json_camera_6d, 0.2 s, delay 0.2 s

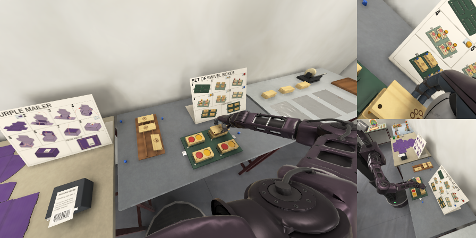R 245 52 714, 0 65 76, -33 -71 62, 47, tips 13 9 105, 20 68 105, 5 69 105, -9 36 47, -18 35 43. Base. Camera 646, 0 -66 -76
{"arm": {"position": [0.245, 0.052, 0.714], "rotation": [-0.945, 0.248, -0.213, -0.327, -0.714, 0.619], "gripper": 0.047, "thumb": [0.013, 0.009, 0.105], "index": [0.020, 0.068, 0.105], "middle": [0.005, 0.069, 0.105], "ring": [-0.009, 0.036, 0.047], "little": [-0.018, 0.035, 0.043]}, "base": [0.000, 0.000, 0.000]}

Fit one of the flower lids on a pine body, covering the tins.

{"arm": {"position": [0.242, 0.054, 0.715], "rotation": [-0.943, 0.252, -0.216, -0.332, -0.709, 0.623], "gripper": 0.032, "thumb": [0.014, 0.028, 0.101], "index": [0.019, 0.057, 0.104], "middle": [0.005, 0.061, 0.104], "ring": [-0.009, 0.036, 0.047], "little": [-0.018, 0.034, 0.043]}, "base": [0.000, 0.000, 0.000]}
